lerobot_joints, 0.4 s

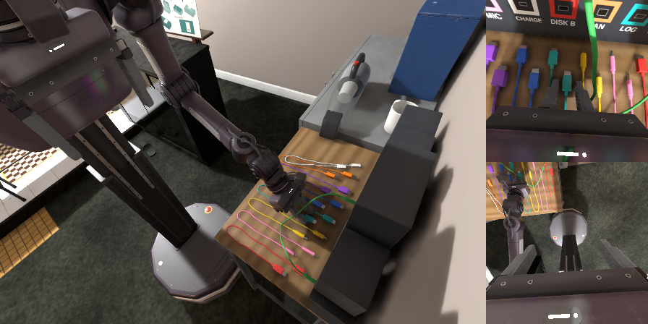R joints 155 16 -111 124 -50 50 -156, 308 -5 495, 0 0 -100, 0 -100 0, 110. L joints -12 8 -6 86 1 -34 10, 503 233 17, 65 1 -76, 2 -100 0, 27. Torso joints 874. Base. Camera 627 -61 676, -49 41 -77, 77 61 -16
{"right_j1.pos": 154.5, "right_j2.pos": 16.2, "right_j3.pos": -111.1, "right_j4.pos": 123.8, "right_j5.pos": -49.9, "right_j6.pos": 49.9, "right_j7.pos": -155.7, "right_grip.pos": 100, "left_j1.pos": -11.8, "left_j2.pos": 7.5, "left_j3.pos": -6.3, "left_j4.pos": 86.0, "left_j5.pos": 1.1, "left_j6.pos": -33.6, "left_j7.pos": 10.0, "left_grip.pos": 25, "t1.pos": 873.9, "forward.pos": 0.0, "left.pos": 0.0, "turn_left.pos": 0.0}

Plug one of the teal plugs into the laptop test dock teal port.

{"right_j1.pos": 154.5, "right_j2.pos": 16.2, "right_j3.pos": -111.2, "right_j4.pos": 123.8, "right_j5.pos": -49.9, "right_j6.pos": 49.9, "right_j7.pos": -155.7, "right_grip.pos": 100, "left_j1.pos": -11.9, "left_j2.pos": 7.5, "left_j3.pos": -6.2, "left_j4.pos": 86.0, "left_j5.pos": 1.0, "left_j6.pos": -33.5, "left_j7.pos": 10.0, "left_grip.pos": 6, "t1.pos": 873.9, "forward.pos": -0.1, "left.pos": -0.1, "turn_left.pos": 0.0}
